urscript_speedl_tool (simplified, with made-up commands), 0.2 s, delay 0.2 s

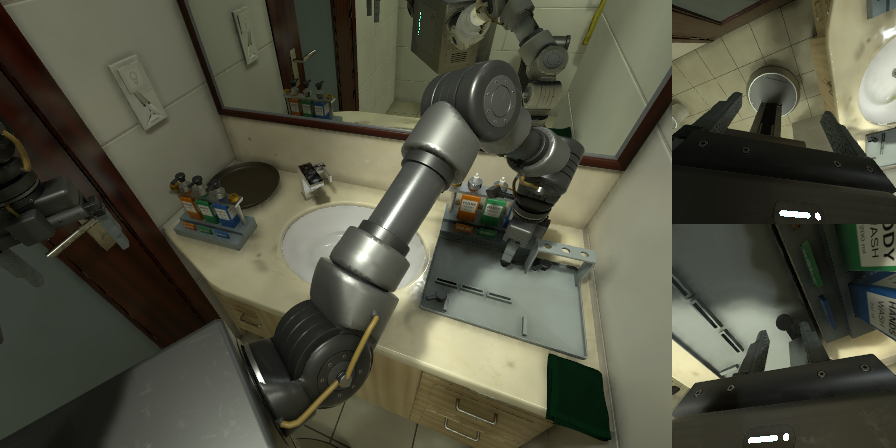R 372 626 498, 0 100 0, 61 0 79, 44. L -425 347 305, 0 100 0, 84 0 55, 110. Base. Camera 690, -6 71 70, 100 9 0

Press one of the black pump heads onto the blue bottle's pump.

right: speedl(in_tool([-0.005, 0.002, 0.072, 0.00, 0.00, 0.00]), a=5)
right: rq_move(165)
left: speedl(in_tool([0.000, 0.000, 0.000, 0.00, 0.00, 0.00]), a=5)
left: rq_move(0)
set_base([0.000, 0.000, 0.00])
